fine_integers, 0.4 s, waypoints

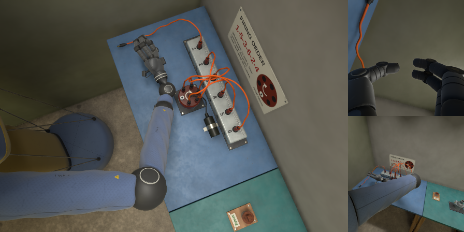R 786 66 170, 7 99 13, -48 -8 87, 29, tips 0 -26 158, 15 25 160, -15 25 160. Base. Camera 651 -466 1121, 9 15 -98, 88 -48 0
78620,6586,16987,-3858,17929,20054,2853,0,-2629,15826,1517,2462,15981,-1517,2485,16017,0,0,0

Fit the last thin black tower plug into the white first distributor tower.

74801,9967,15791,-9752,18418,17867,2853,0,-2622,15828,1517,2452,15989,-1517,2457,16007,0,-1,0
